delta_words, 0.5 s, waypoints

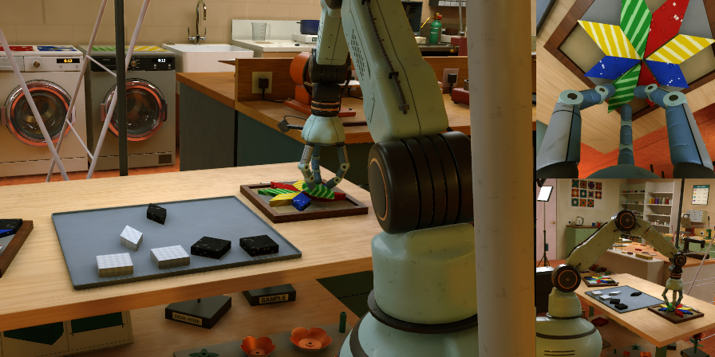R 129 400 1332, 0 100 -1, 74 1 68, 29, tips 0 -25 146, 18 12 145, -18 12 145. Base. Camera 1314, 1 29 96, 100 -4 0

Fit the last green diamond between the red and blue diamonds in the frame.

R right 8 down 4 away 2 ccw 1 close 15t500504499i498497499m502497499 B500500500
